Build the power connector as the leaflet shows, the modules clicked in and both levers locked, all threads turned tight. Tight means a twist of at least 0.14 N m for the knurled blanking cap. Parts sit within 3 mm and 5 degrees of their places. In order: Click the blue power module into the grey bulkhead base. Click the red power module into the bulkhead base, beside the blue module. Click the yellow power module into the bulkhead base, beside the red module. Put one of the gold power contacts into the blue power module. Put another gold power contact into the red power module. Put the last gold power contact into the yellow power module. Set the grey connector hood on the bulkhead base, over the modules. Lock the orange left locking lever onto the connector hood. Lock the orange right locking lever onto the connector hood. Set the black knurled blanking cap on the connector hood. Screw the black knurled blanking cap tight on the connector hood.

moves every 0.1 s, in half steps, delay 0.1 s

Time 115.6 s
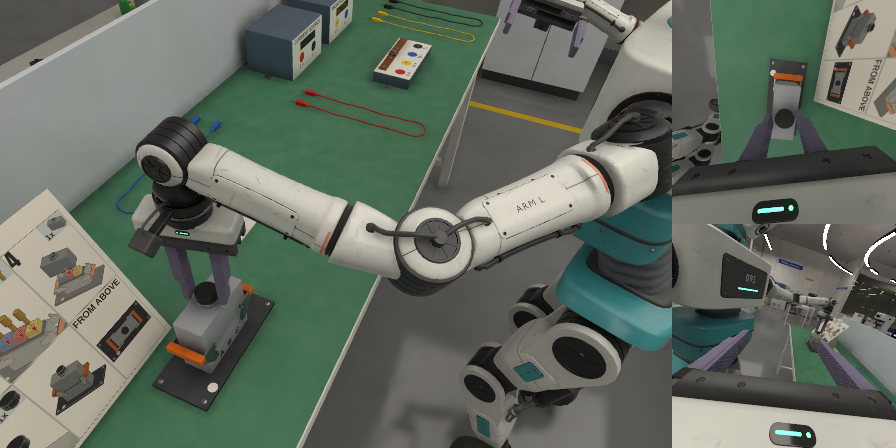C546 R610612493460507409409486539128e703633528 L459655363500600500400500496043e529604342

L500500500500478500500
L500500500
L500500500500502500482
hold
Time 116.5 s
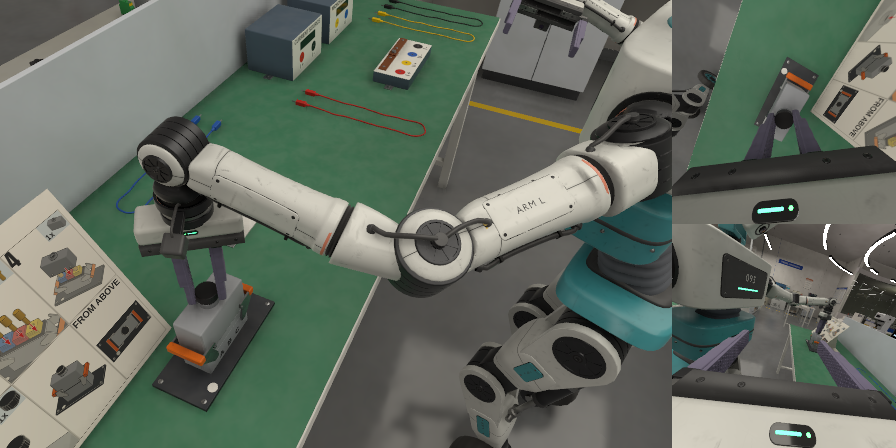C546 R611612493460507409409486539128e703633528 L459655363500600500402500478032e529604342

L500500500500592500500
L500500500500606500500
L500500500500608500500
L502500499500608500500
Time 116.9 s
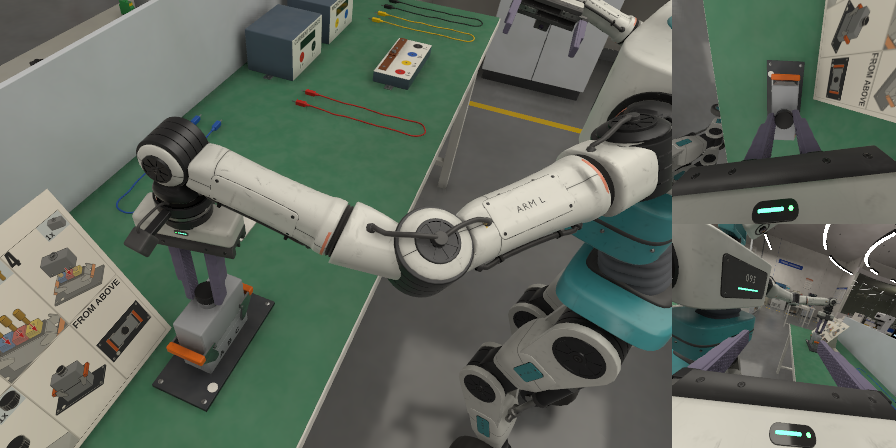C546 R610612493460507409409486539128e703633528 L458655363500600500409500542032e529603342

L502500499500608500500
L502500499500608500500
L502500499499608498500
L502500499499610498500
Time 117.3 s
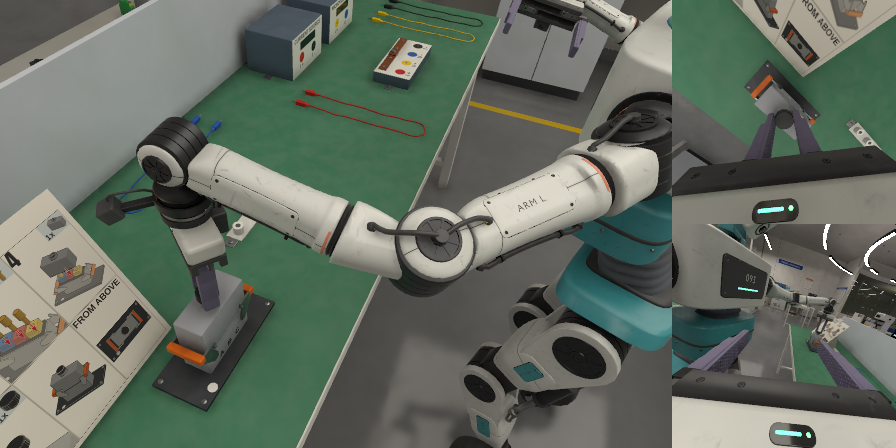C546 R610612493460507409409486539128e703633528 L458655363499600500470499595032e529603342

L503500498499610498500
L503500498500608500500
L503500498500608500500
L502500496499608498500
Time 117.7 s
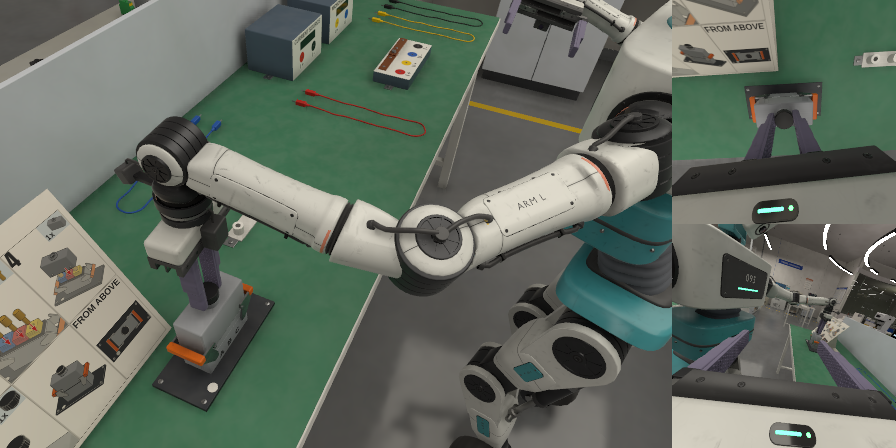C546 R610612494460507409409486539128e703633528 L458655364499600500551500586032e529602341

L502500496499608498500
L502500496500608500500
L502500496500608500500
L502500496500608500500
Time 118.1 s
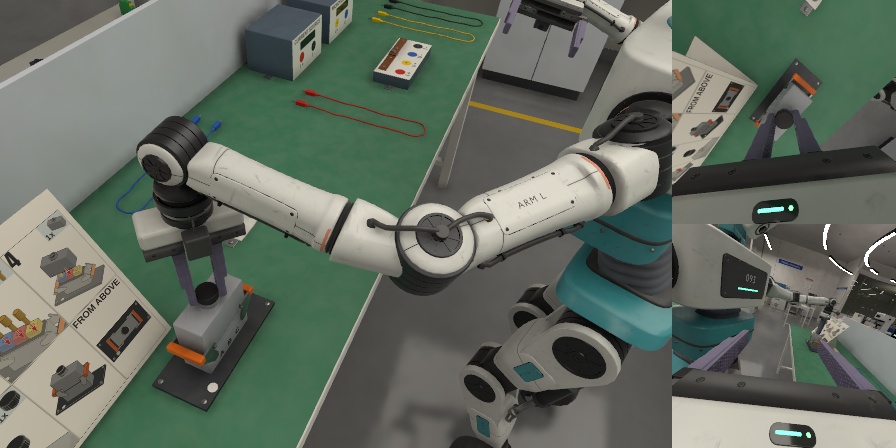C546 R611612494460507409409486539128e703633528 L458655364500600500598500520032e529602341

L499500496500608500500
L499500496500608500500
L499500496500608500500
L499500496498608501500
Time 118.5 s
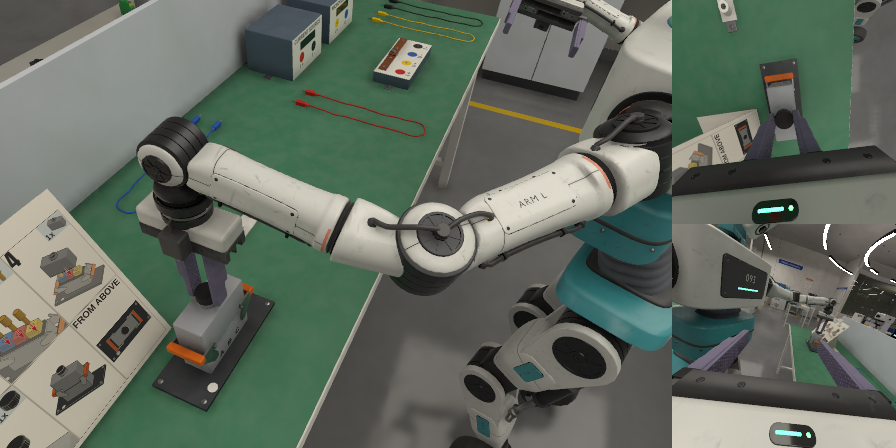C546 R611612494460507409409486539128e703633528 L459655364500600501581500441032e529601341

L499500496498608501500
L499500496500608500500
L498500497498600501510
L499500498498562501500
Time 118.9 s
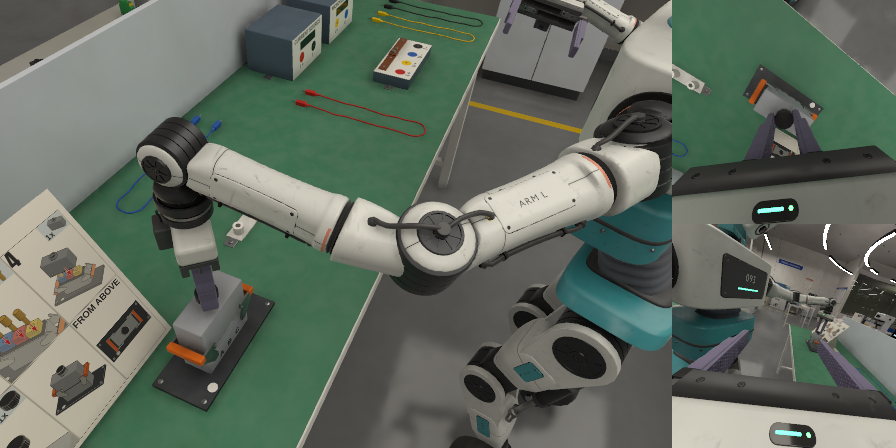C546 R611612494460507409409486539128e703633528 L459655363500600500512500401032e529601341

L499500498500522500500
hold
L498500501500492500500
L498500501500452500500
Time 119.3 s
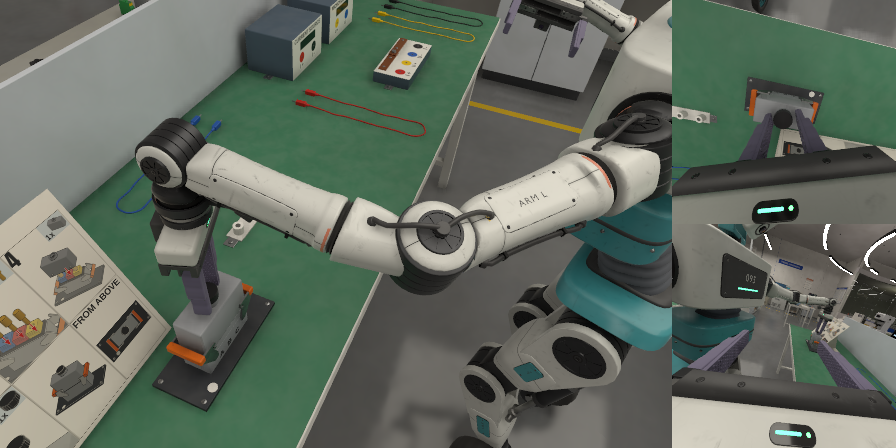C546 R610612493460507409409486539128e703633528 L459655363500600500494500400042e529601341

L500500500500412500500
L500500500500396500500
L500500500500392500500
L501500502500392500500
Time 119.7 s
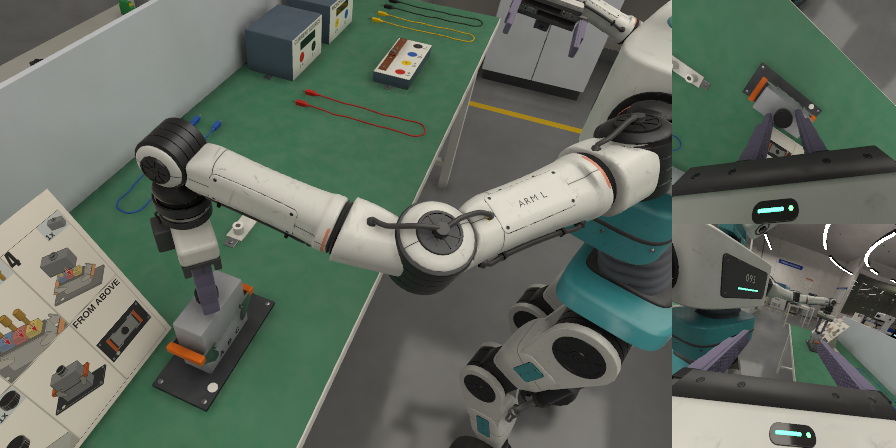C546 R611612493460507409409486539128e703633528 L458655363500600500556500417042e529601341

L501500502500392500500
L500500500500390500500
L500500500500390500500
L500500500500392500500
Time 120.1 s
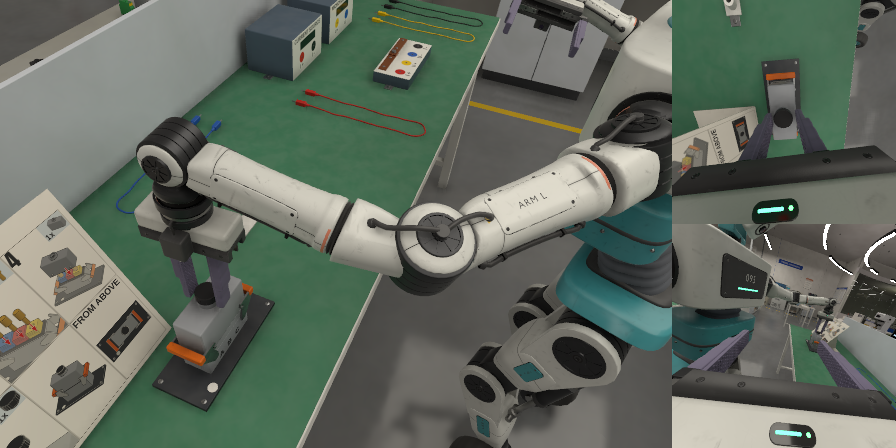C546 R611612493460507409409486539128e703633528 L459655363500600500599500486042e529602341

L500500500500392500500
L500502500500392500500
L500500500500392500500
L500500500500392500500
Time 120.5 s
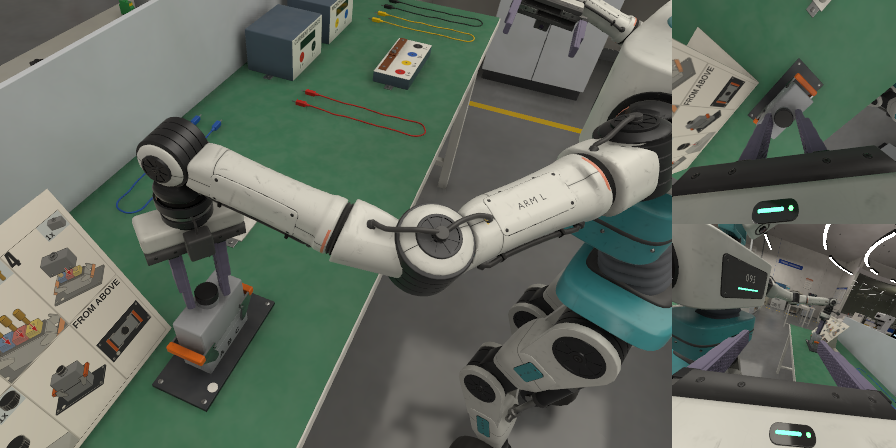C546 R611612493460507409409486539128e703633528 L459655363500600500577500564042e529602341

L500500500500392500500
L500500500500392500500
L500500500500392500500
L499500498500390500500
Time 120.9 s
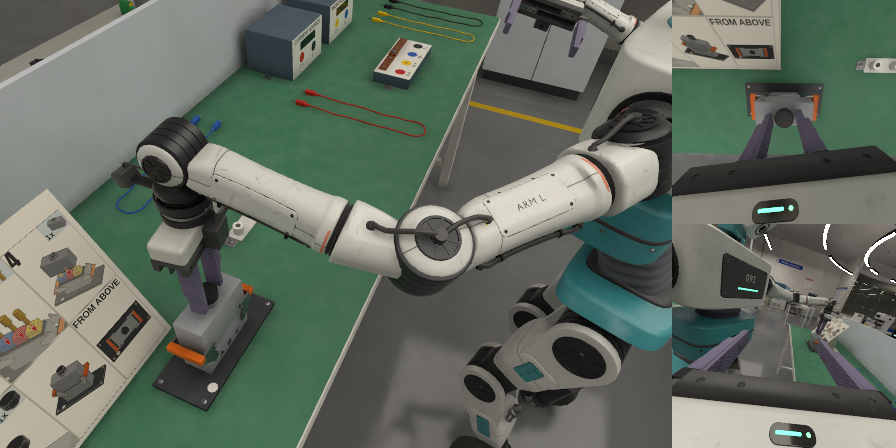C546 R611612493460507409409486539128e703633528 L459655363500600500505500600042e529603342

L499500498500390500500
L500500500500392500500
L501500502500392500500
L500500500500392500500
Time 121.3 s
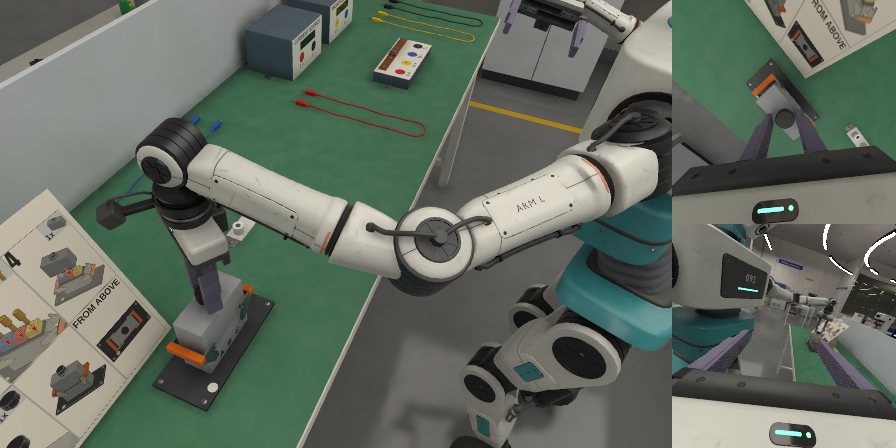C546 R611612493460507409409486539128e703633528 L459655363500600500429500570042e529603342

L500500500500392500500
L500500500500392500500
L500500500500400500500e499494498
L500500500502438499500
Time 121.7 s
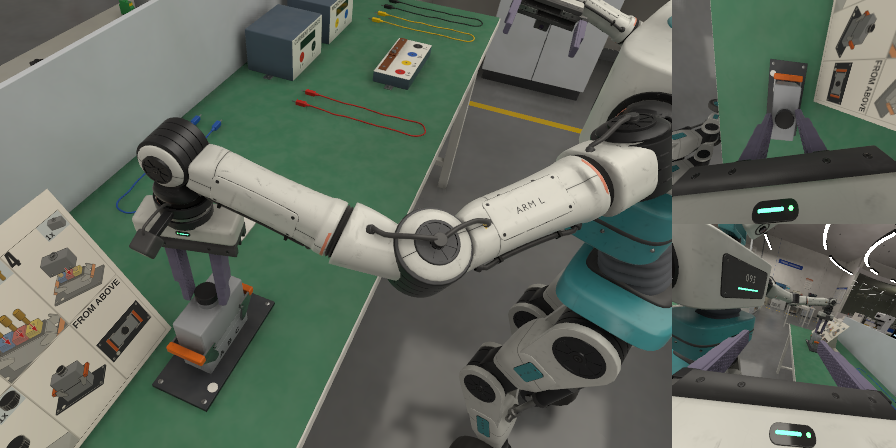C546 R611612493460507409409486539128e703633528 L459655363500600500400500496042e529603342

L500500500500478500500
hold
L500500500500500500483
hold
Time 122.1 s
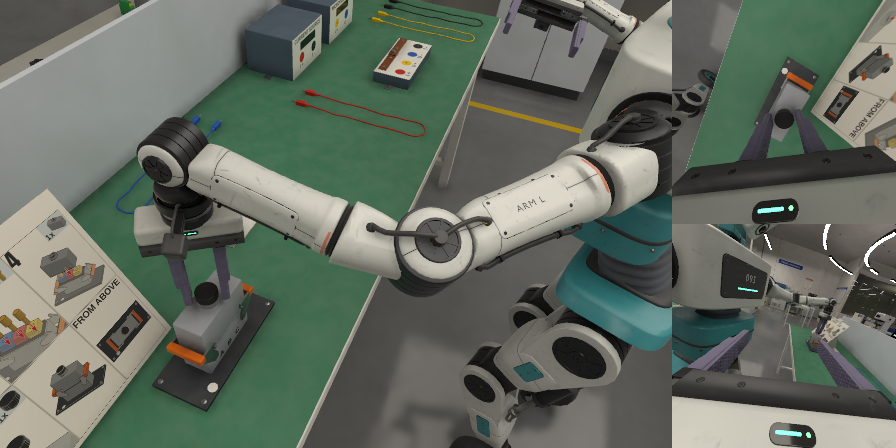C546 R611612493460507409409486539128e703633528 L459655363500600500403500477042e529603342

hold
hold
hold
hold
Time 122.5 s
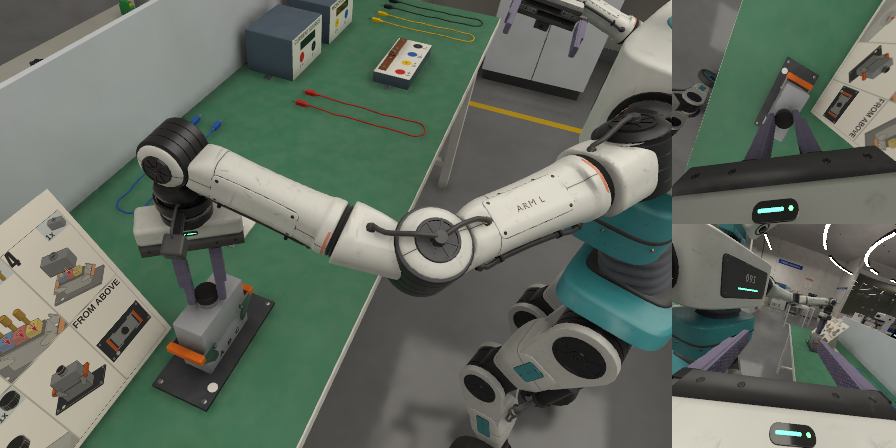C546 R611612493460507409409486539128e703633528 L458655363500600500403500478032e529603342

hold
L502500499500500500504
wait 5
L500500500500542500500
L500500500500584500500
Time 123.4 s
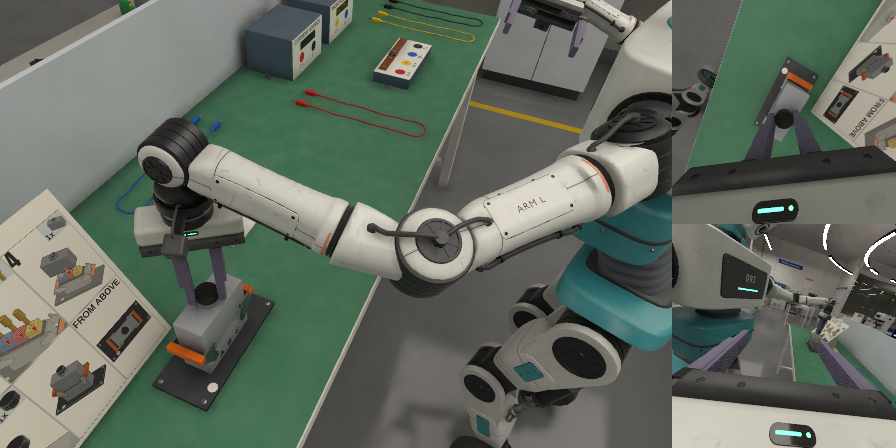C546 R610612493460507409409486539128e703633528 L459655363500600500402500482032e529603341

L500500500500598500500
L502500499500598500500
L502500499500600500500
L502500499500600500500
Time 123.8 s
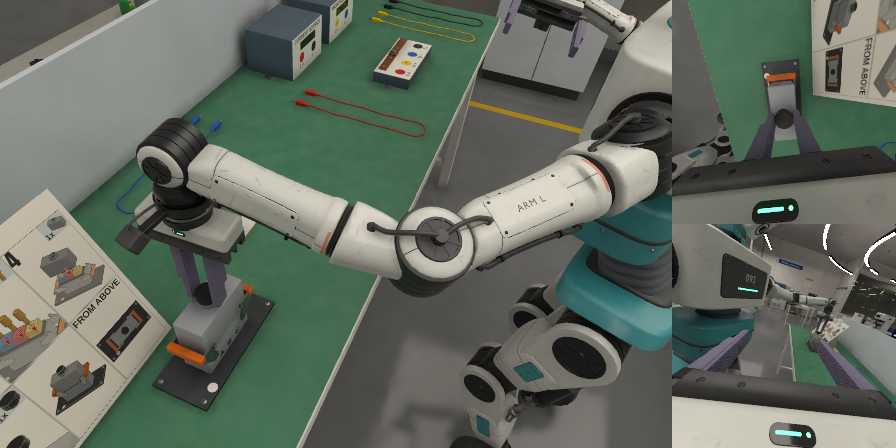C546 R610612493460507409409486539128e703633528 L458655363500600500415499553032e529603341

L502500499499598498500
L502500499499598498500
L502500499500598500500
L502500499500600500500
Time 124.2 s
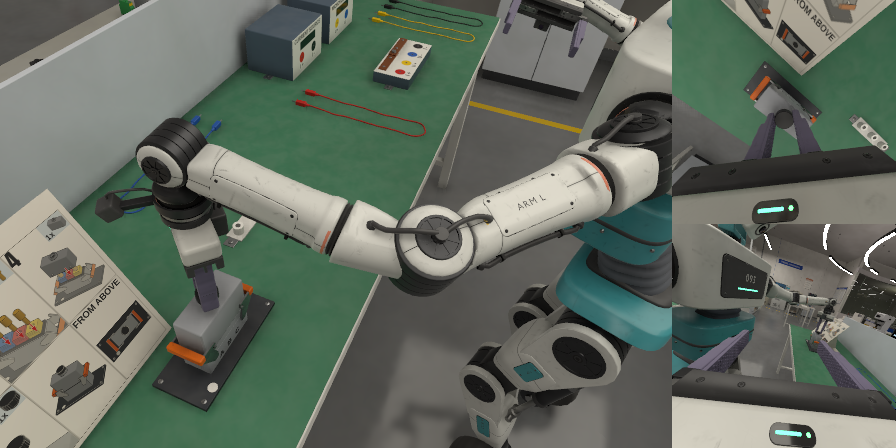C546 R610612493460507409409486539128e703633528 L458655363500600500475500597032e529602341

L502500499499600498500
L502500499499598498500
L502500499500598500500
L503500498500598500500
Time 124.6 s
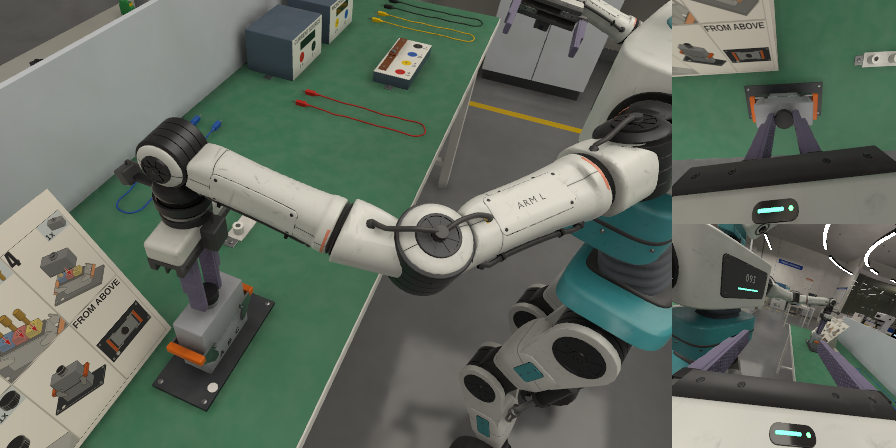C546 R610612493460507409409486539128e703633528 L458655364500600500549500587032e529602341

L502500496500598500500
L501500497499600498500
L501500497499600498500
L501500497500598500500
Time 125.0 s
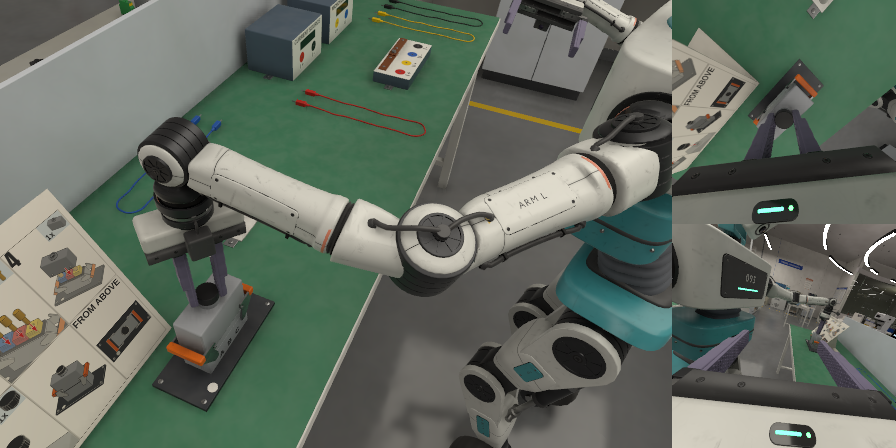C546 R611612494460507409409486539128e703633528 L458655364500600500596500529032e529601341

L502500496500598500500
L501500497500594500500
L501500497500572500500
L501500497500548500500
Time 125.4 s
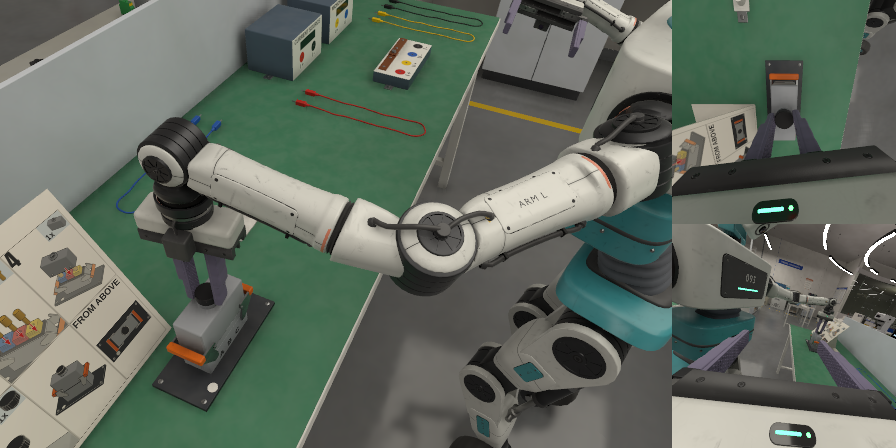C546 R611612493460507409409486539128e703633528 L459655364500600500591500459032e529601341

L501500497500538500500
L501500497500536500500
L501500497500536500500
L501500497500536500500
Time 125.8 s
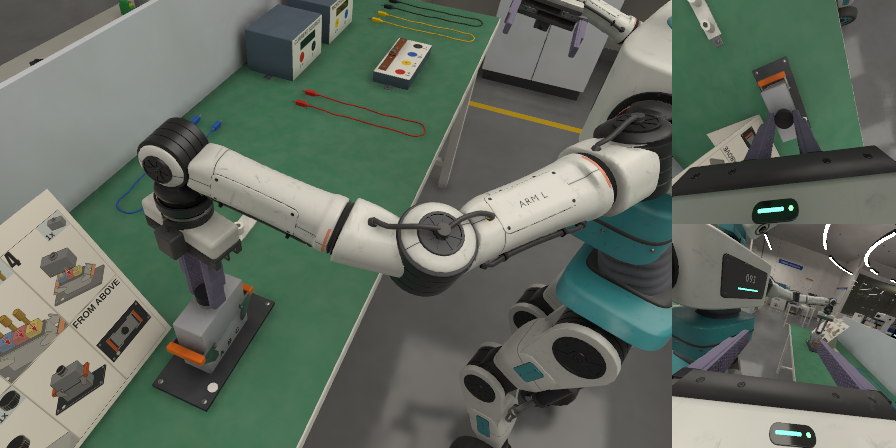C546 R611612493460507409409486539128e703633528 L459655364500600500576500435032e529601341

L501500497500528500500
L501500497500518500500
L501500497500514500500
L500500500500498500500
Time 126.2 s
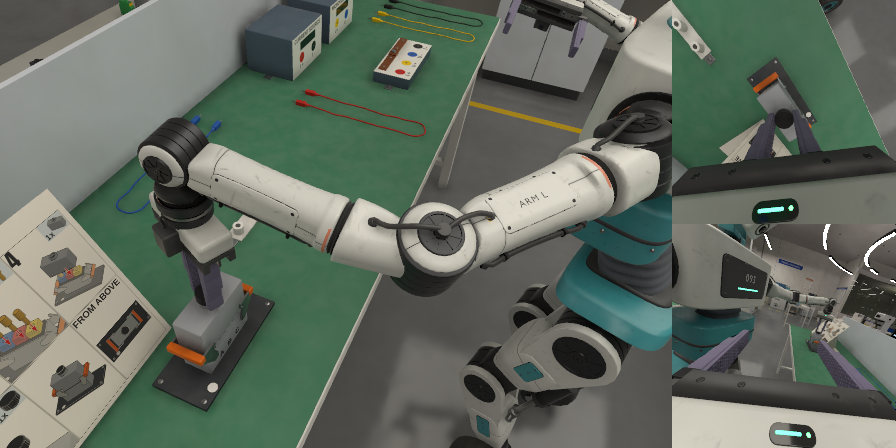C546 R610612494460507409409486539128e703633528 L459656364500600500563501423033e529601340

hold
hold
hold
hold
L500500500500508500500
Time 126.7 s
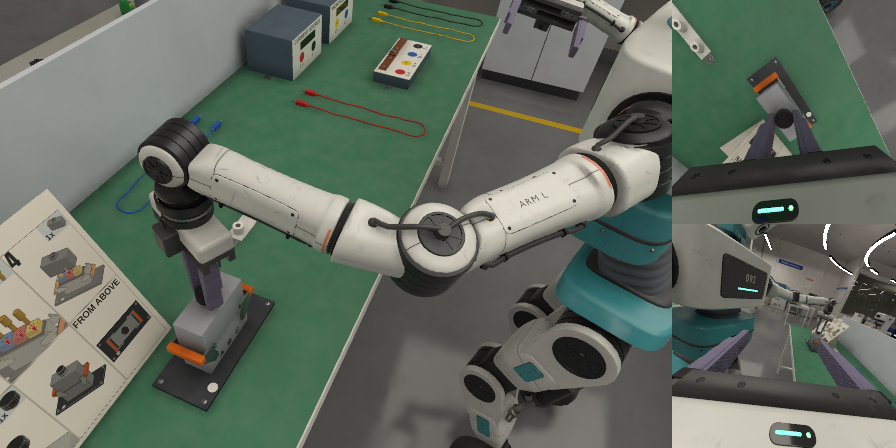C546 R610612493460507409409486539128e703633528 L459656364499600500564501423033e529601341

L500500500500520500500
L500500500500526500500
L500500500500526500500
L503500501500518500500
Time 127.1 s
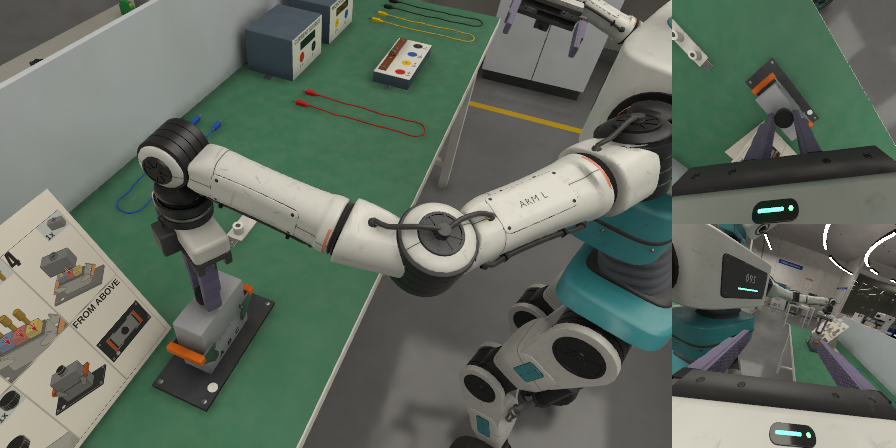C546 R610612493460507409409486539128e703633528 L458656364499600500554501416033e529601341

hold
hold
L500500500500502500515
hold
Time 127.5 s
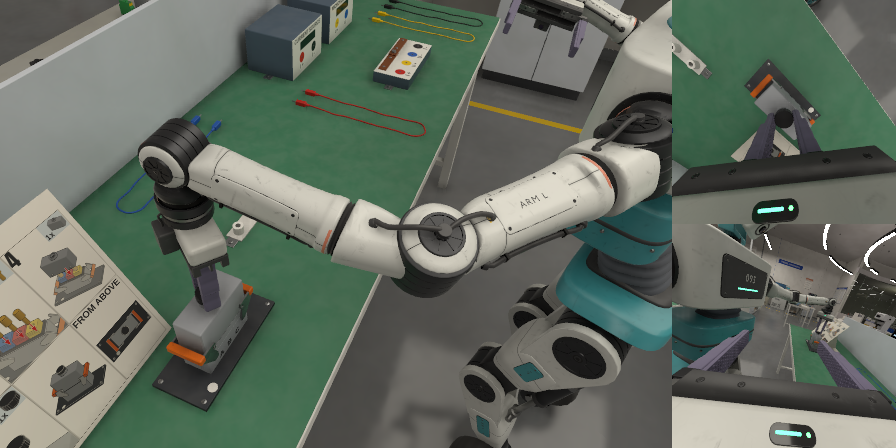C546 R610612493460507409409486539128e703633528 L458656364499600501550501414033e529601340

hold
hold
L500496500500502500522
L500478500
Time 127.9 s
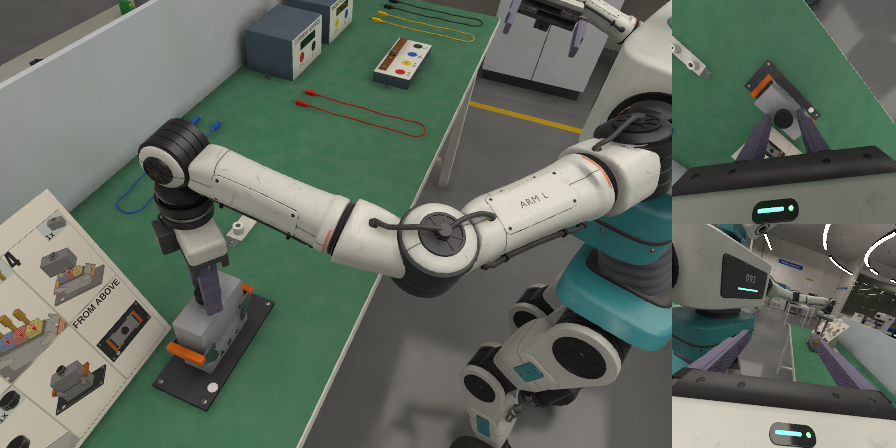C546 R611612493460507409409486539128e703633528 L459655364499600500549501413069e529601340

L503460501
L516452501498500508500
L528452502498500518500
L540456502497500524500
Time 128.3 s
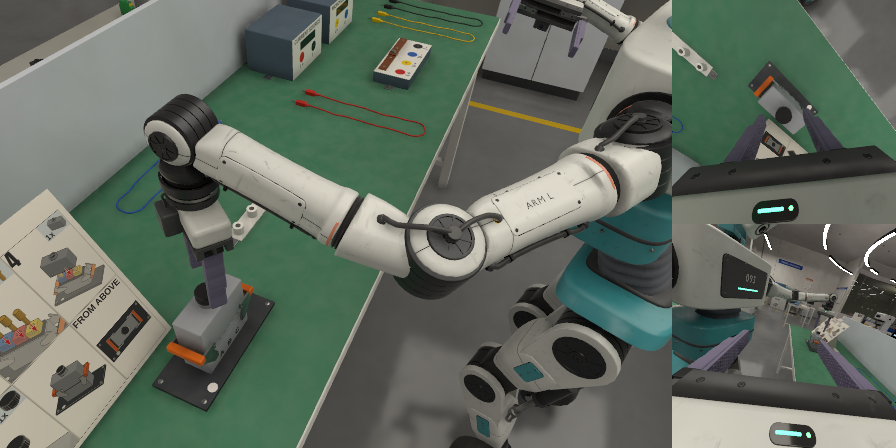C546 R610612493460507409409486539128e703633528 L462646364492600500549503413070e533598334

L547462504498500526500
L545468506497500524500
L538474506499500520500
L527482504500500514500
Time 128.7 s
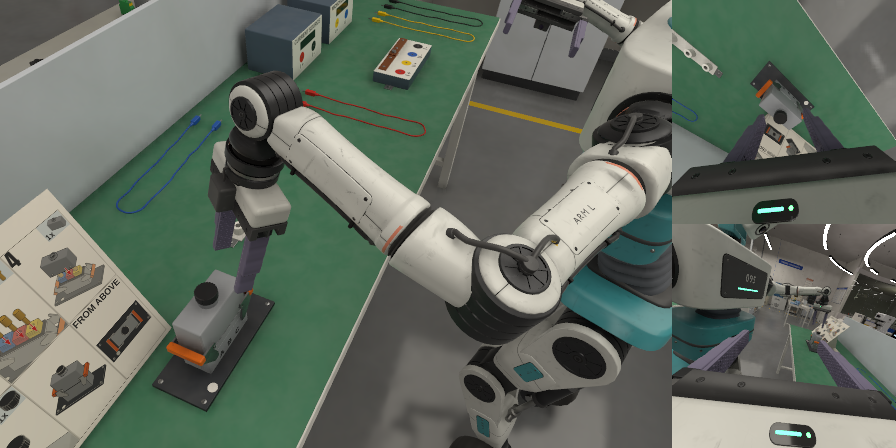C546 R611612493460507409409486539128e703633528 L471638365473596497547511413070e544592320

L517488500500500510500
L508494502
hold
hold
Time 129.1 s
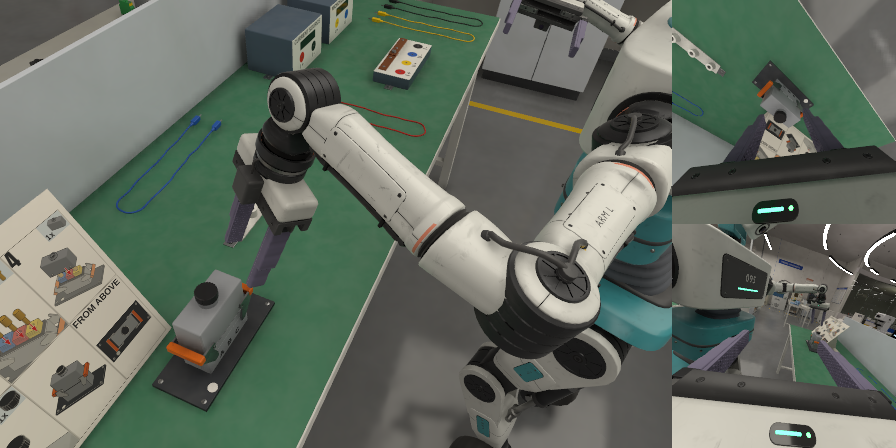C546 R611612493460507409409486539128e703633528 L473636365469595497547513413070e547591317

hold
hold
hold
hold
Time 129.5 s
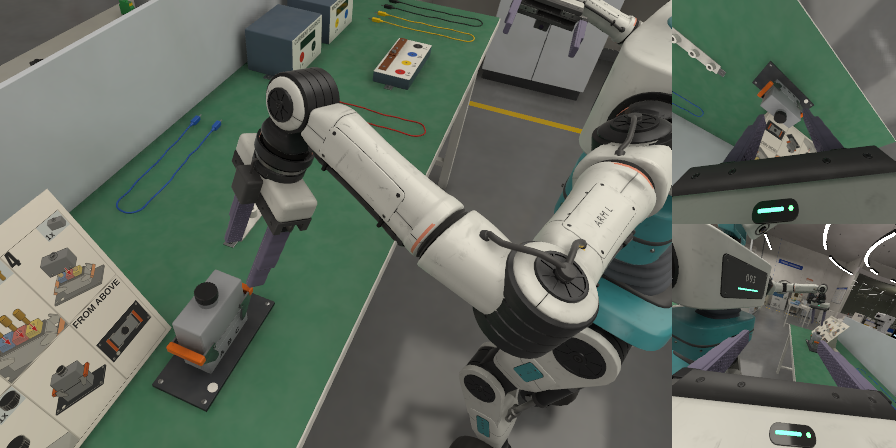C546 R611612493460507409409486539128e703633528 L473636365469595497547513413070e547591317

hold
hold
hold
hold
